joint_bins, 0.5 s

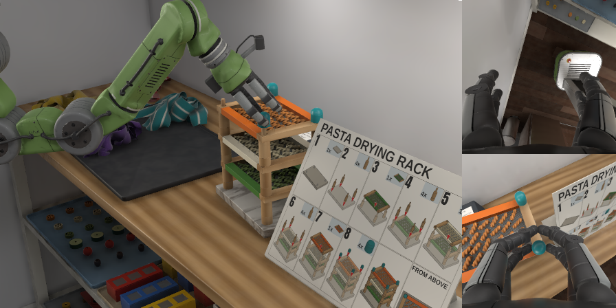R joints 59 9 73 57 141 128 -143, 405 -674 277, 41 -46 -79, -74 -67 0, 0, tips 18 -8 145, 18 5 146, -18 18 146, -18 -19 146. L joints 55 -52 93 77 107 162 142, 246 436 68, 0 0 -100, 0 -100 0, 126, tips 18 74 147, 18 -74 147, -18 -74 147, -18 74 147. Torso joints 691. Base. Camera -744 -1438 803, 73 55 -41, 58 -81 -5

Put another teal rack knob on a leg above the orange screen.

128 122 124 134 132 121 132 0 128 128 128 128 128 128 128 128 128 128 128 128 128 128 128 128 128 128 128 255 128 128 128 128 128 128 128 128 128 128 128 128 128 128 128 128
